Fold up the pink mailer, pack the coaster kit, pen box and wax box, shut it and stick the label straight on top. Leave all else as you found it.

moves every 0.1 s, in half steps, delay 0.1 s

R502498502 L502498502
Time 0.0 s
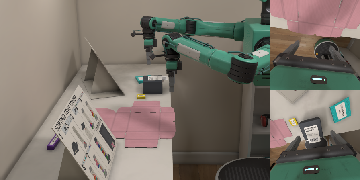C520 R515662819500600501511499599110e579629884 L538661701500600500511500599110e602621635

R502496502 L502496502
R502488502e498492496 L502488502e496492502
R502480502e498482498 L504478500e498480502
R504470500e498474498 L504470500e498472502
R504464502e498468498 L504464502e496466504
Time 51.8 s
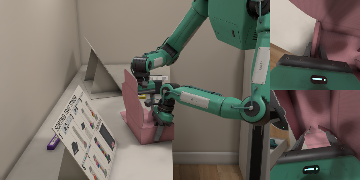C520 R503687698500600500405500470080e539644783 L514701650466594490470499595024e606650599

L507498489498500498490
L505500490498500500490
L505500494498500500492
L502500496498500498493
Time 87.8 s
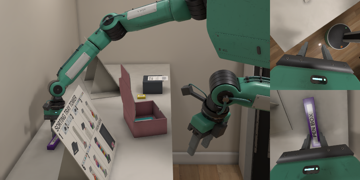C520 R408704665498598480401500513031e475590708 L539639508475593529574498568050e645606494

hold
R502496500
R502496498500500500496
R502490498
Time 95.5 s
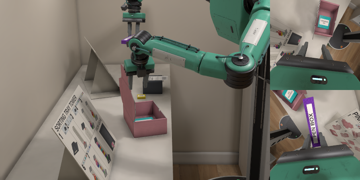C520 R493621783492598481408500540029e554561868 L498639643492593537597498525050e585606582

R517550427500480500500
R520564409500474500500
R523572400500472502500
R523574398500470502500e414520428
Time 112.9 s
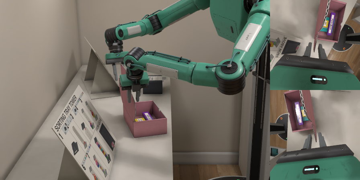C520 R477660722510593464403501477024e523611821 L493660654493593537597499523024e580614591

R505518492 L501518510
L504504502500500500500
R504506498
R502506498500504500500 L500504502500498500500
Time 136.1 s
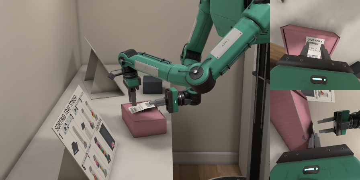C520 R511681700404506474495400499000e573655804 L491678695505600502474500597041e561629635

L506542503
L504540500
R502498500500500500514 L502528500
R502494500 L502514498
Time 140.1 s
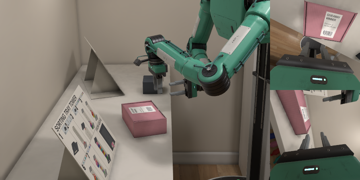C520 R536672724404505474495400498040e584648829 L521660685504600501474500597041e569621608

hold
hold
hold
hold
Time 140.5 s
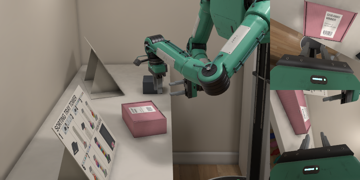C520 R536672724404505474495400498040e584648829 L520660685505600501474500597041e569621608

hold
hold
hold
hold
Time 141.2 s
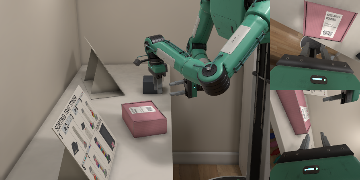C520 R536672724404505474495400498040e584648829 L520660685505600501474500597041e569621608

done
